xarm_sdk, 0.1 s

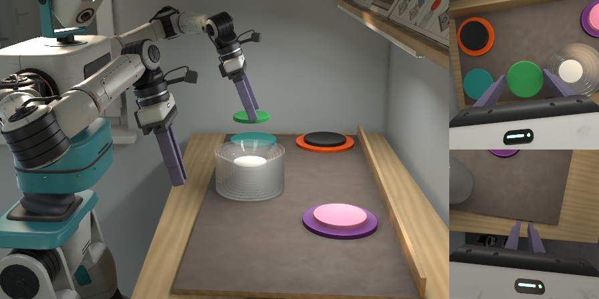R 376 -240 171, 25 0 -97, 1 -100 0, 20. L 501 259 182, 34 1 -94, 2 -100 0, 102. Base. Camera 597 -1339 603, -11 94 -32, 99 11 -2
right.set_servo_cartesian([375.9, -240.1, 171.0, 179.8, -14.3, 0.5])
right.set_gripper_position(135)
left.set_servo_cartesian([500.9, 258.6, 181.7, -179.8, -20.1, 1.3])
left.set_gripper_position(680)
base.move(0.0, 0.0, 0.0)

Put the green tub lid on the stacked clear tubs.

right.set_servo_cartesian([375.8, -240.3, 170.6, 179.8, -14.3, 0.5])
left.set_servo_cartesian([502.8, 211.0, 184.7, -179.8, -20.1, -2.7])
left.set_gripper_position(634)
